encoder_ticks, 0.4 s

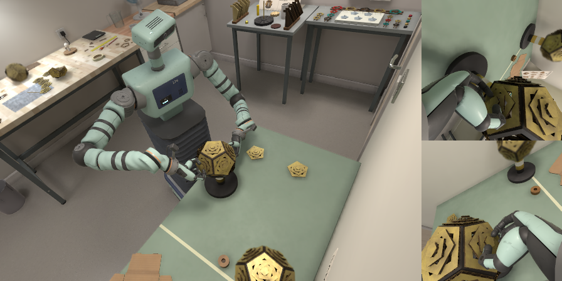R joints 74 73 -57 99 -88 55 -112, 562 -152 213, -14 89 -43, 82 -14 -56, 10, tips 14 23 89, 15 55 90, 5 37 56. L joints 35 23 -24 99 94 -49 136, 537 -16 144, 20 -87 45, -34 37 87, 11, tips 15 -22 90, 15 -53 91, 6 -37 57. Torso joints 218. Base. Camera 1068 -371 927, -60 33 -73, 62 77 -16
2888,2878,1397,3178,1049,2677,774,10,14,23,89,15,55,90,5,37,56,2445,2308,1780,3177,3112,1486,3590,11,15,-22,90,15,-53,91,6,-37,57,218,0,0,2048

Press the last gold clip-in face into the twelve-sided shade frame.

2887,2885,1402,3175,1058,2685,760,12,14,22,90,14,57,91,5,37,61,2436,2315,1784,3181,3126,1484,3578,14,14,-21,90,14,-58,91,6,-37,62,218,0,0,2048
